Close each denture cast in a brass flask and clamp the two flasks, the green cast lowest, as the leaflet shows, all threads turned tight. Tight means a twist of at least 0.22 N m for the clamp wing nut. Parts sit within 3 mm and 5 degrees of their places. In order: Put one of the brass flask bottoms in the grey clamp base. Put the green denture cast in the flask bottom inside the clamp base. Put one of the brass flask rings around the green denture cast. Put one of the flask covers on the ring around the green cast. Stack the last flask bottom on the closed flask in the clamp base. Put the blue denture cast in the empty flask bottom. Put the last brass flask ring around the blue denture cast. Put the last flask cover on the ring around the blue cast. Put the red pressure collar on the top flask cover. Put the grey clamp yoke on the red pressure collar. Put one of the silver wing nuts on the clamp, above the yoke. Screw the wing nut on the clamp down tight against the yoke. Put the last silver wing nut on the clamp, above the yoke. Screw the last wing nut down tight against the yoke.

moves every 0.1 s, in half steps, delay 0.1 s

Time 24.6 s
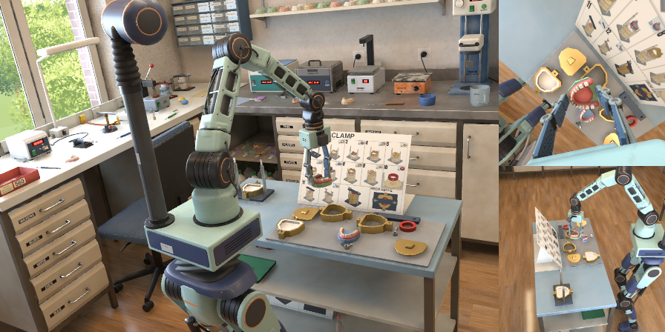C521 R537680668501600500583499556064e479556629

R418478594501480502500
R419480596501480502500
R421484595500480500500
R421484595500480500500
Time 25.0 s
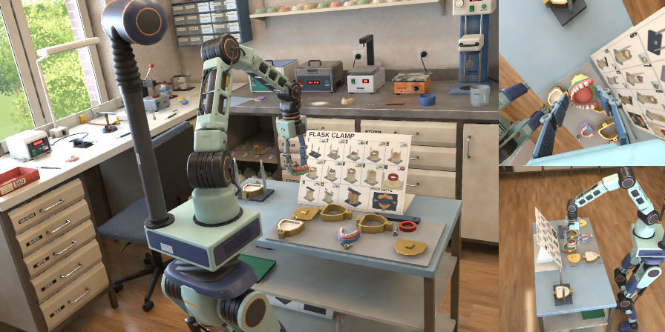C521 R519675689501600500574500568064e470557634

R418486597501480502500
R419488596501480502500
R419492596502480499500
R419492599502480499500
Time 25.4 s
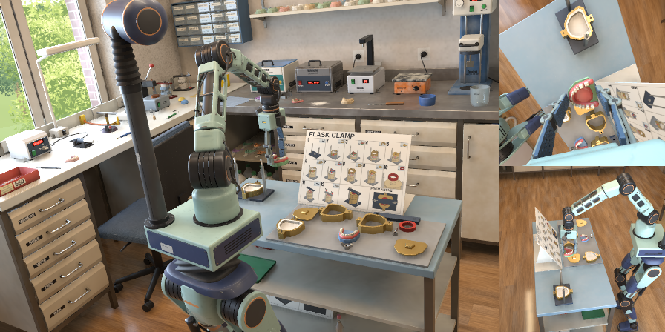C521 R502672710501600499563500578064e464562641

R418494597500482500500
R419498596501486502500
R428502586503490501500
R435502575503492501500
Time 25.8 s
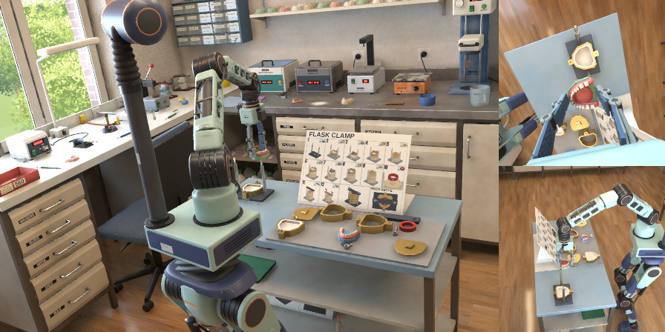C521 R484671731501600499552501585064e459573652

R453500555
R472500535
R489500516
hold
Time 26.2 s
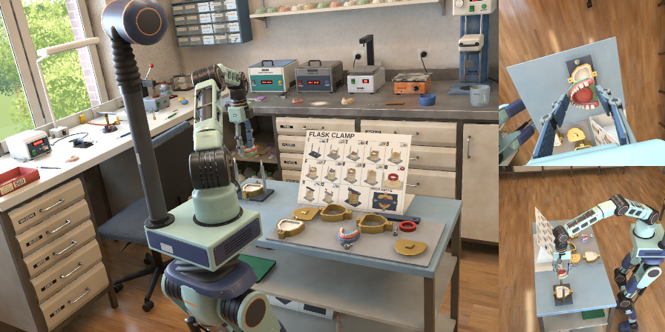C521 R473671744501600499549500587064e456583659

hold
hold
hold
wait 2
R502510499
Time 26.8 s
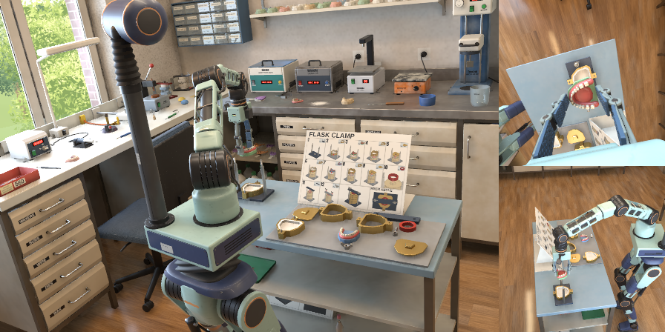C521 R473671744501600500549500587064e456583660

R502526499
R502552499
R500574500501498502500
R500592500
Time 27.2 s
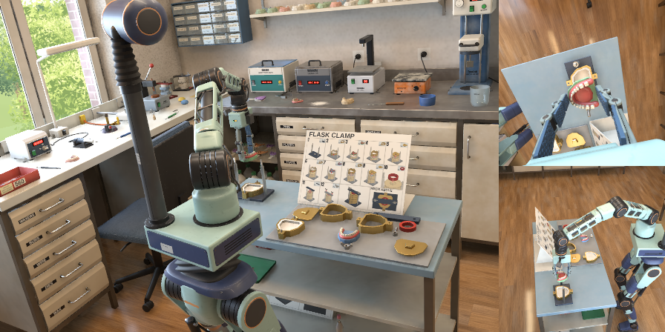C521 R473680744501600500549500587064e456585661

R502600499500500500500
R500598500
R500588500
R500566500
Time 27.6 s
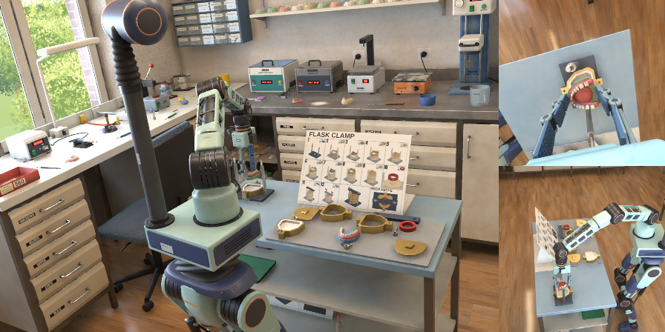C521 R473701744500600499549500587064e456593665

R500544500
R500528500
R499524498
R500518500
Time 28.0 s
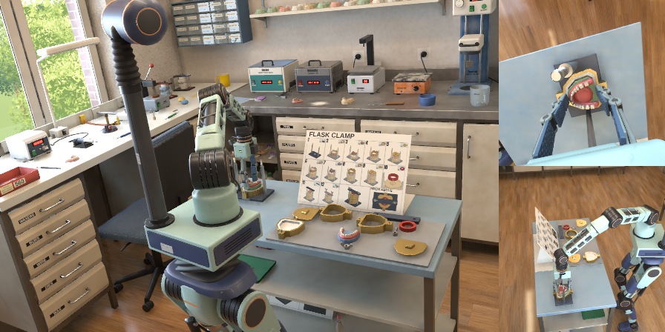C521 R473710744500600500549500587064e457600668

R500520500
R501518497
hold
hold
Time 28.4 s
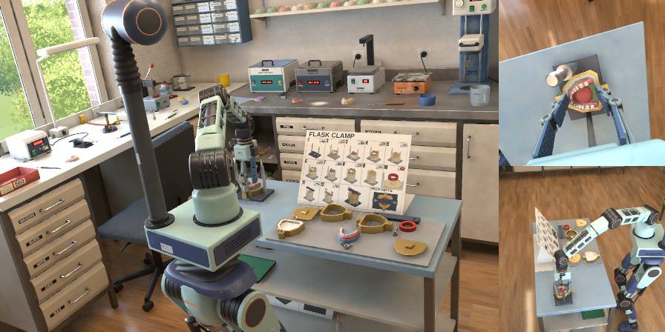C521 R473712744499600501549500587064e457601668

R502502499500500500500
R502498499501500502500
R502492499502500503500
R502488499502502503500
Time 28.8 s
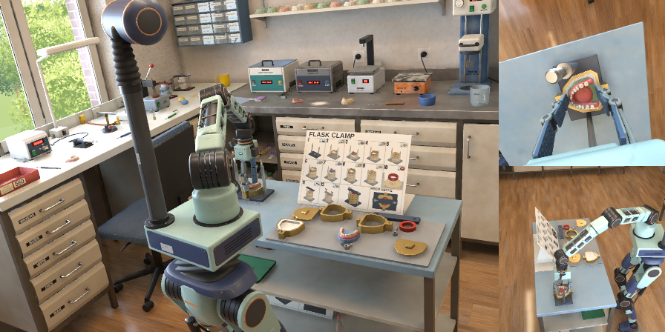C521 R473713744498600501549500587064e458600668

hold
hold
hold
hold
hold
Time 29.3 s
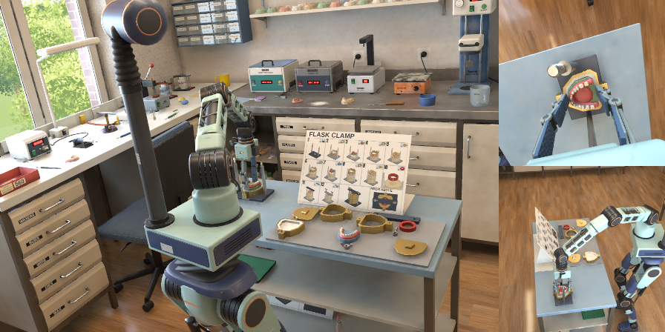C521 R473711744497600502549500587064e458599667

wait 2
R499504498
R499508498499498498500
R500512500498498497500
R500510500498500497500
R500508500
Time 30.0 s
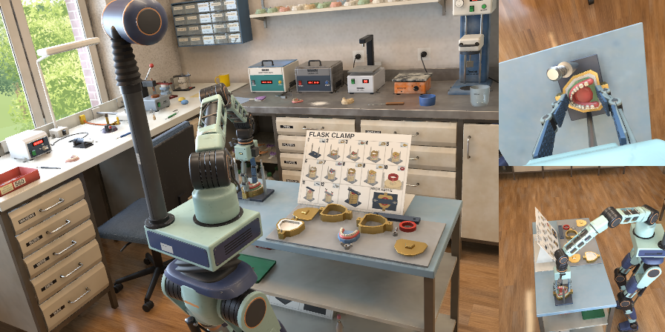C521 R473713744498600501549500587064e458600668

R500508500499500498500
hold
hold
R500508500500500500510
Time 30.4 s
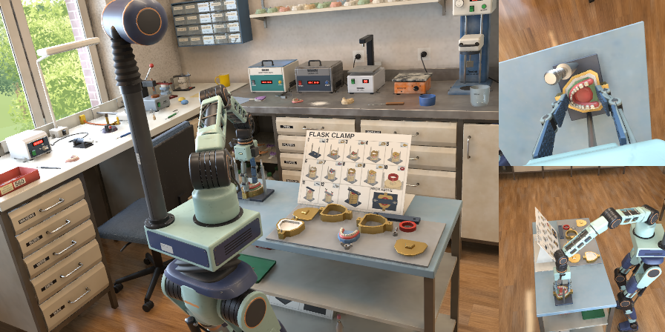C521 R473713744499600500549500587064e458601668

R500508500500500500506
hold
hold
hold
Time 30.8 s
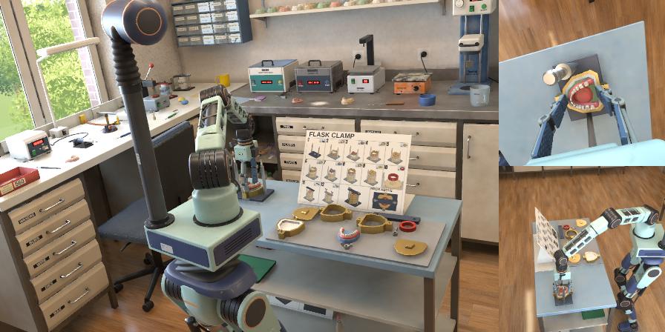C521 R473713744499600500549500587070e458601668

hold
R500492500
R500472500
R500438500
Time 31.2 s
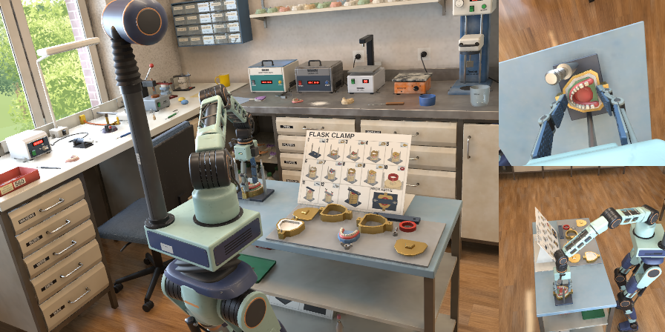C521 R473712744499600500549500587070e457601668

R499410498
R500390500
R502382496499498498500
R516390484500494500500
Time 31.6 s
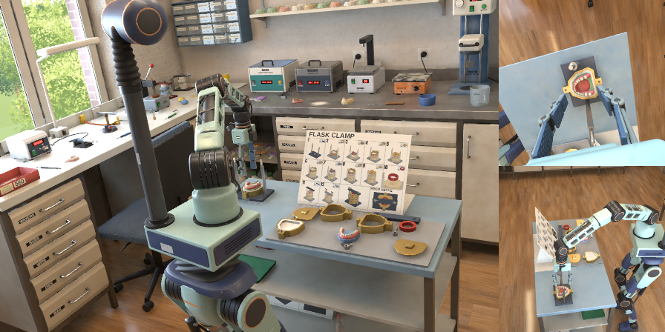C521 R473691744499600501549500587070e457591664

R534410466500488500540
R563434445498480501540
R579458428498472501540
R588482416498466501540
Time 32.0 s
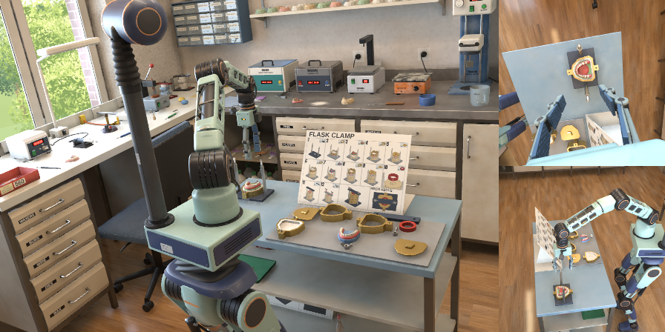C521 R483674735499600501538500592085e460577655

R590498412500462500540
R589512415500460500533
R590518417499460498500
R590524417497460499500
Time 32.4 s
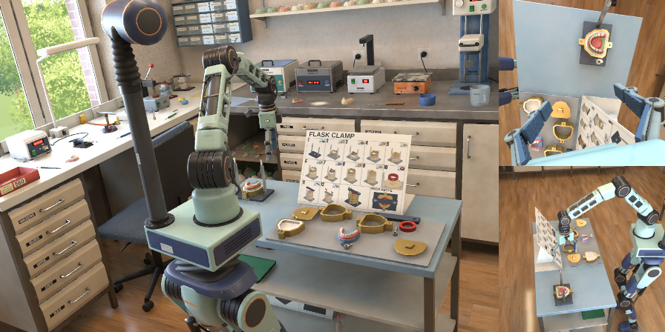C521 R502674716499600501510499599138e469566644

R589528415497460499500
R588532416500460500500
R588534416500460500500
R589536418500460500500
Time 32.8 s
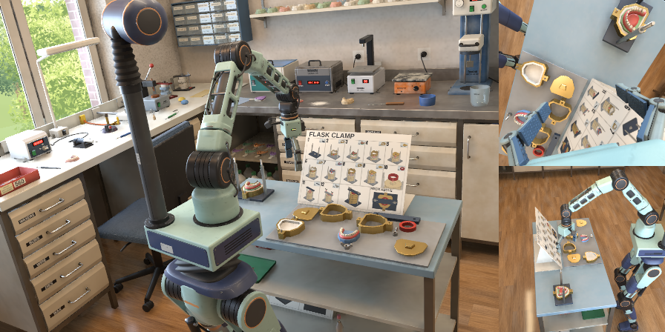C521 R522680698499600501479499598138e480562637

R587538419499462498500
R587538419499462498500
R587540419500460500500
R589542418500458500500
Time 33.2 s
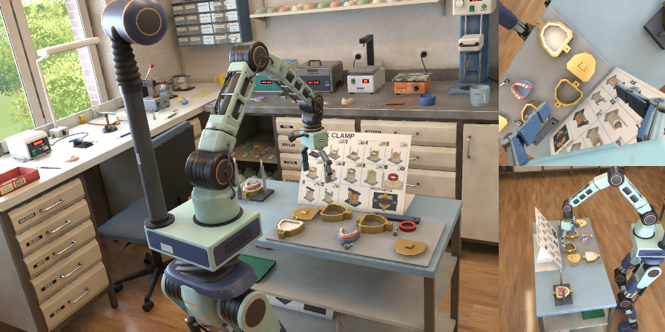C521 R541688680499600500452499588138e492563631

R586542417499460498500
R587542419499460498500
R587544419502460499500
R587546419502464499500
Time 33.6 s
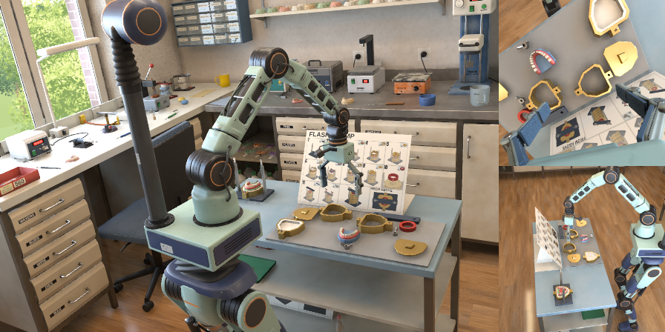C521 R560698662499600500427500569138e506568624

R582548422499468498500
R574548433499476498500
R563548442499486498500
R541538462501494497500
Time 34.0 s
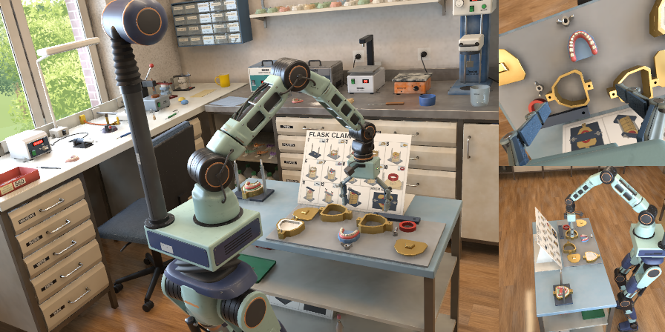C521 R577708646499600500414500552138e520577616

R522528478
R508514493
R502506499500500500500
hold
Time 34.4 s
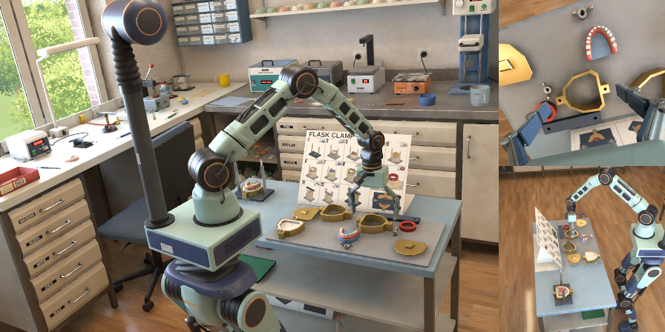C521 R582714642500600500413500550138e525582613

hold
R500498500
hold
hold
hold
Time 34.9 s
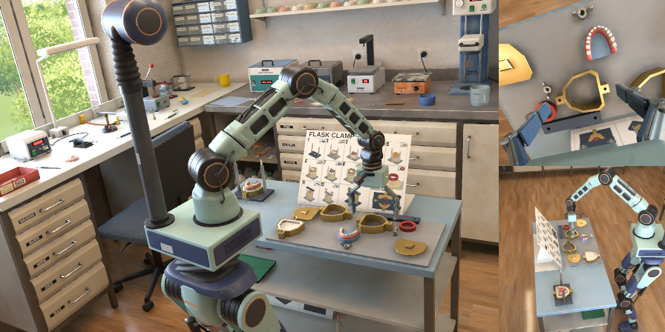C521 R582713642500600500413500550138e525582613

R500512500
R501526502499502498500
R501532502
R500528500500500500500
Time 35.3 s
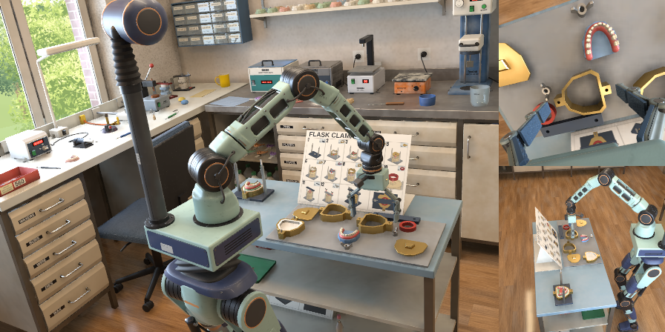C521 R582717642501600500414501551138e526583614

R500516500
R500506500
hold
hold
R500500500500500500476
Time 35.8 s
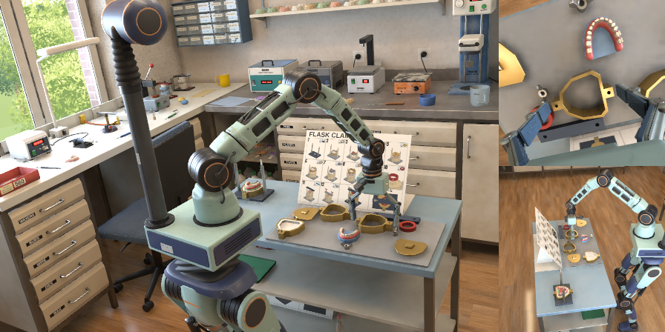C521 R582720642500600500414500551138e527586615

R500500500
hold
hold
hold
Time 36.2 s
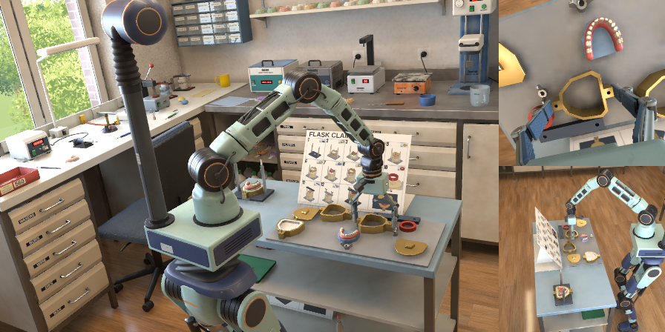C521 R582720642500600500414500551124e527586615

hold
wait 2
R498486501
R494470506500502500500
R480444521500506500500
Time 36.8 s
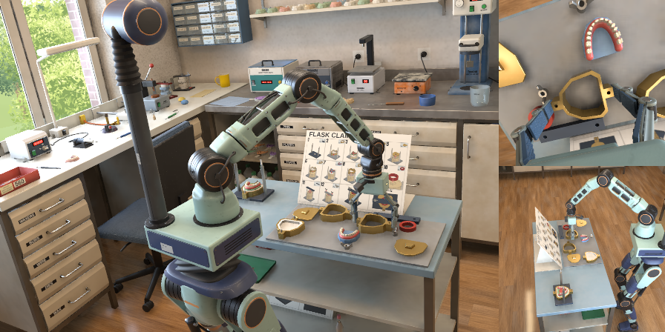C521 R581719642500600500414500551124e527585615

R463424536500510500500
R444420551500518500500
R431424564500528500500
R422432573500534500500
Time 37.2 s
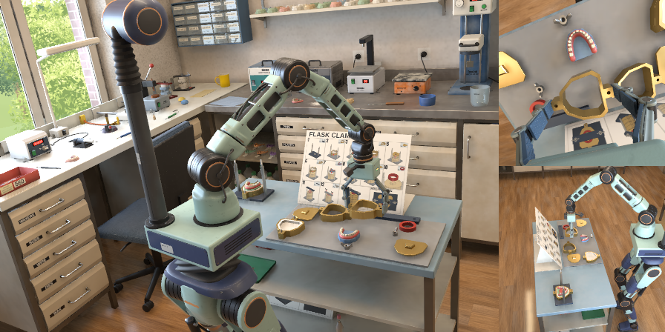C521 R574706649501600500418501558124e518575617

R421440574498538501500
R419446575501540502500
R417452579501540502500
R413456581500540500500
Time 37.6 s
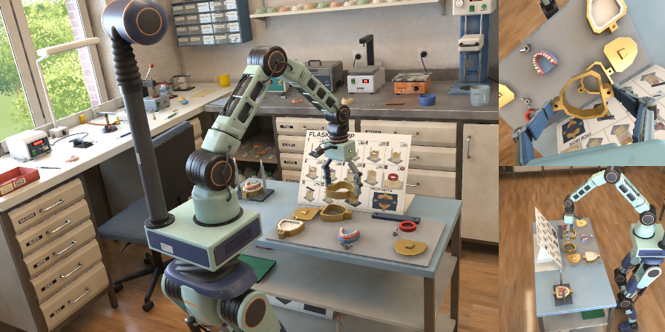C521 R557693665501600500438501578124e503566624

R413460581500540500500
R412462584501540502500
R411464582501540502500
R413468581500540500500
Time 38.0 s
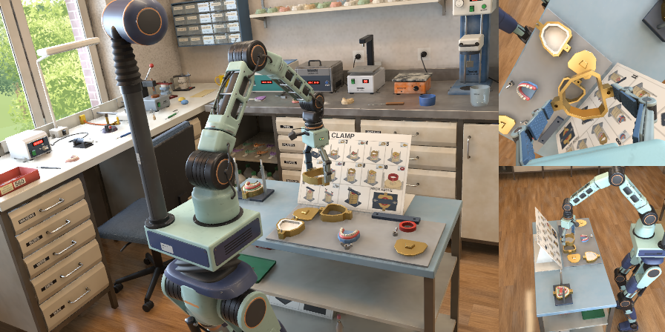C521 R538684683500600500465500594124e489562631

R412468584500540500500
R411472582500540500500
R411472585503540501500
R410472583502540499500
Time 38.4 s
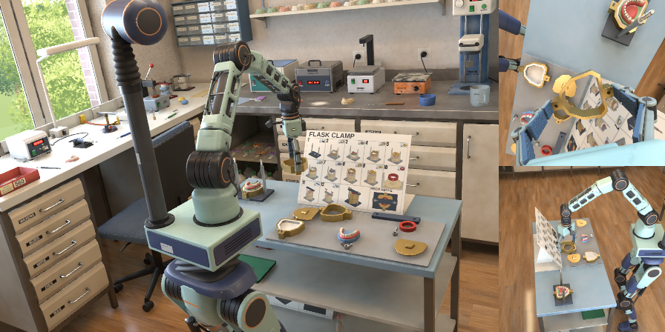C521 R518678701500600499495501600124e478563638

R411474582502540499500
R411476585503540501500
R411478585501540502500
R414482583500536500500
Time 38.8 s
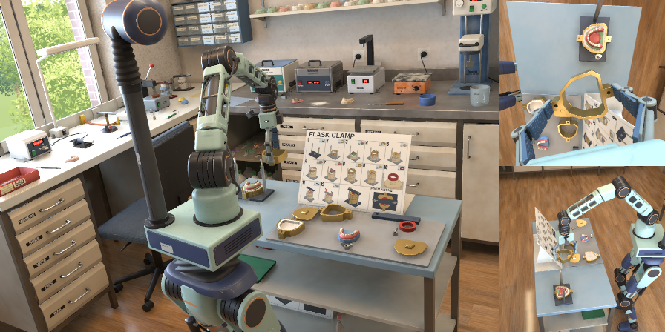C521 R499673720500600500525500597124e467567646

R412484584502532499500
R419492575502522499500
R431502564503512501500
R455510542503506501500
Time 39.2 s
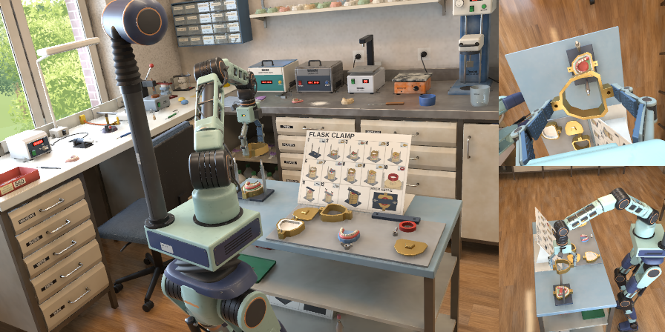C521 R480671737500600499547501588124e458577656

R478512522
R492508507
R498500501
hold
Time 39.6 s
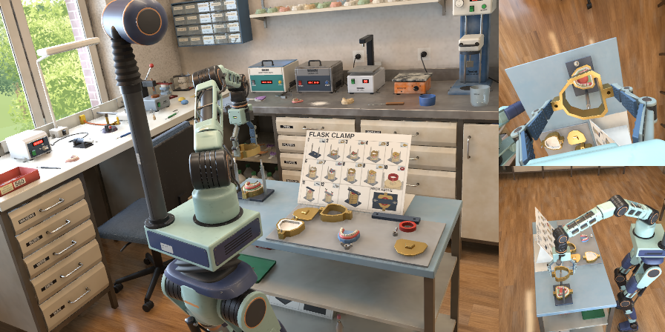C521 R473674743500600500549500587124e456583660

hold
hold
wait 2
R500508500
R501522502
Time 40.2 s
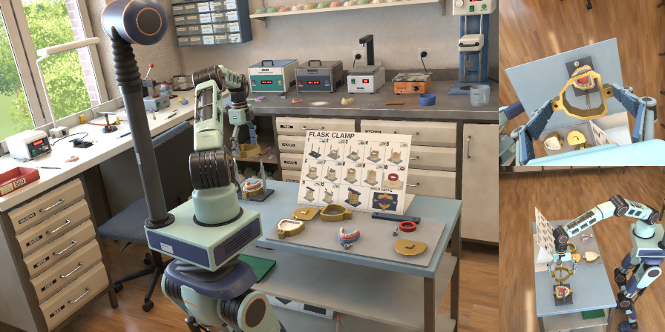C521 R473674744500600500549500587124e456583660

R501548502
R503570501
R502588499
R500594500
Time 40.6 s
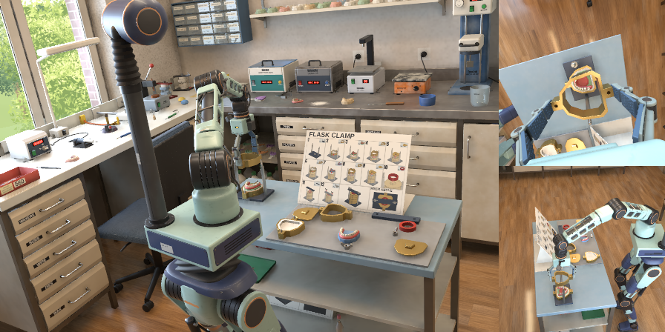C521 R473687744500600500549500587124e456587662

R499588498
R499576498
R500552500
R500530500
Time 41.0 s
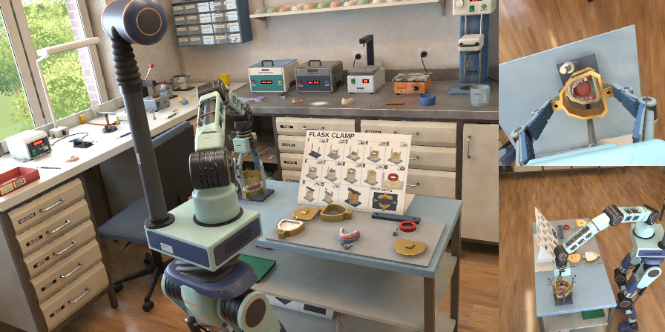C521 R473706744500600499549500587124e457596666

R500518500
R499518498
R500516500
R502514499500502500500
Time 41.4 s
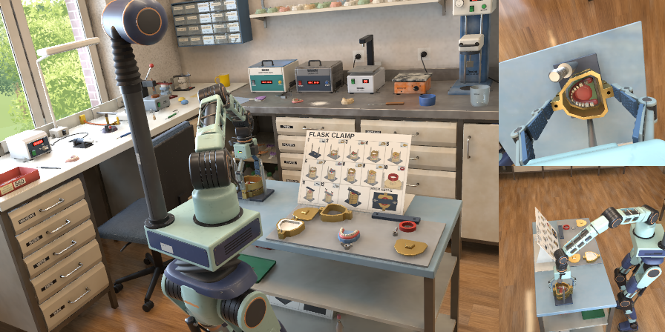C521 R473711744500600500549500587124e457600668

hold
hold
R502500499500500500500
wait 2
R500504500500500500511
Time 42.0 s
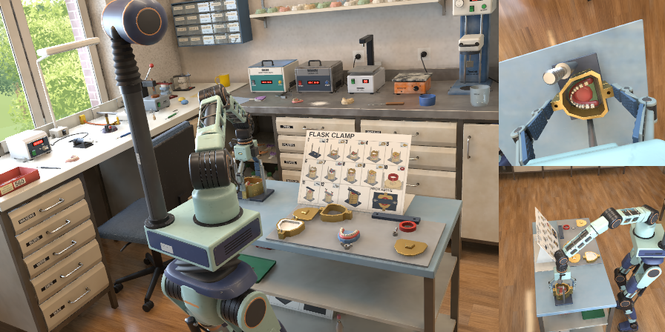C521 R473713744500600500550500587124e457601668

hold
hold
hold
hold
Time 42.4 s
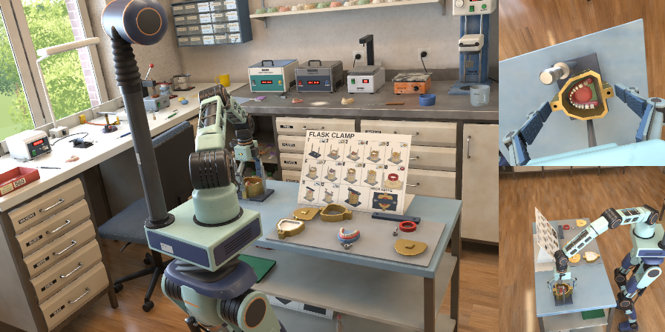C521 R473713744500600500550500587135e457601668

hold
hold
R500486500
R501468497
R499442491500494500500
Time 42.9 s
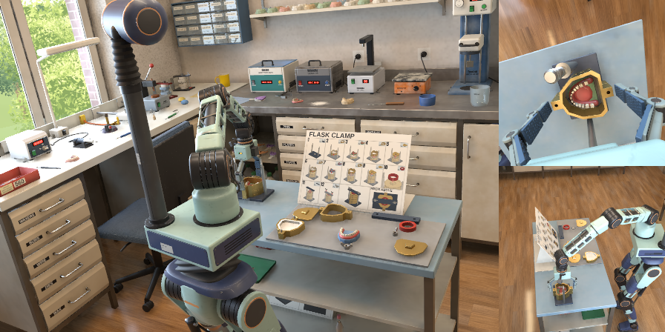C521 R473711744500600500550500587135e457600668

R501424481500486500500
R501430458500474500500
R500454433498462501460
R501484407498450501460
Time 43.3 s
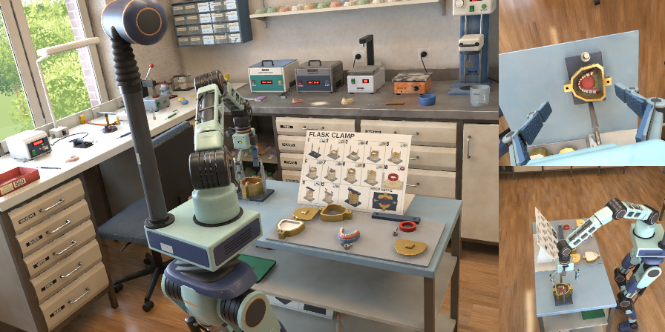C521 R473697737500600501536499593135e457587662

R504510389498440501460
R520528384497436499460
R538536387497434499460
R561534395498434501460
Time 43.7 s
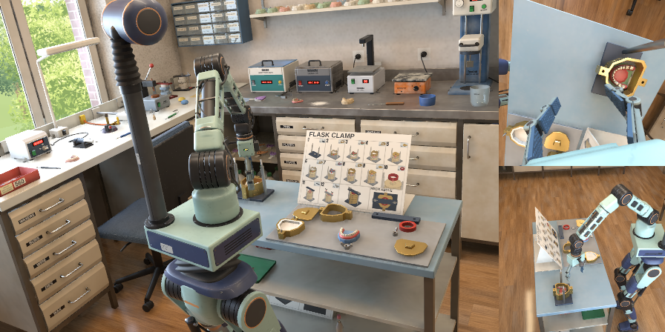C521 R476700714500600501492499600095e460572651

R578526408498434501460
R594520419498432501469
R603518430498434501500
R610514438498434501500
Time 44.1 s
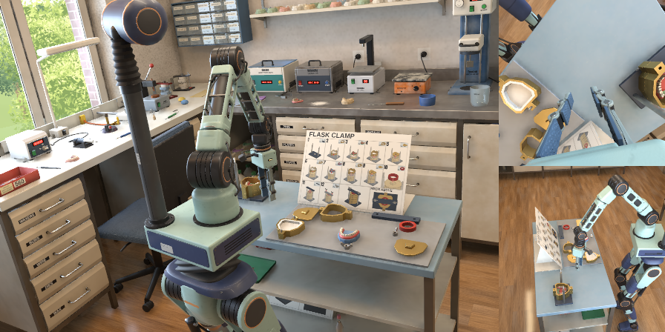C521 R494705694500600501444499583042e475566643

R608512443497436499500
R600508453499448498500
R587506463500464500500
R562504475500480500500
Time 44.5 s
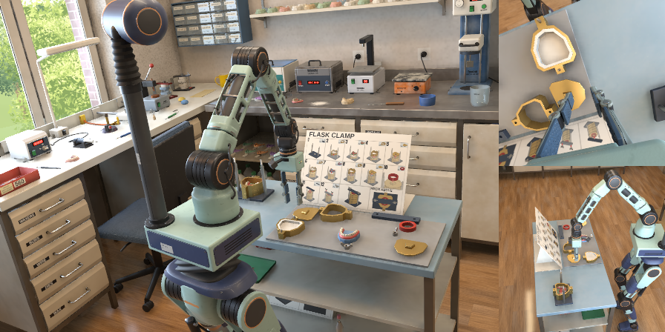C521 R517708683500600500415500553042e492567636

R539502484
R519500493499498498500
hold
R500500500500500500500
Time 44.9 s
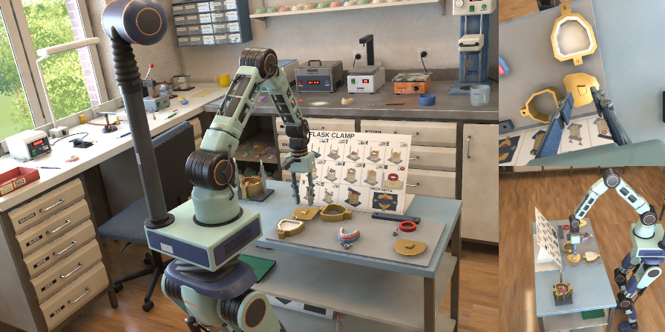C521 R525708680500600500412500547042e498568633

hold
hold
hold
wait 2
R498508501
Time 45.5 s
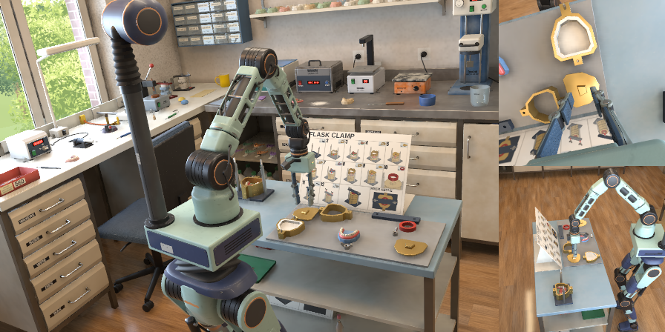C521 R524708680500600500412500547042e498568633

R498518501
R499528503
R500536500
R500532500
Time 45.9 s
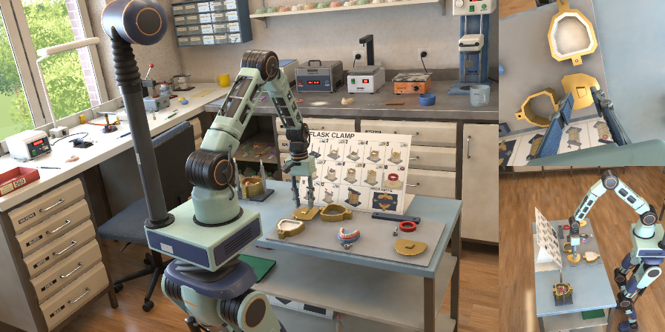C521 R524713680500600500412500547042e499571635

R500522500
R500510500
R500504500
hold
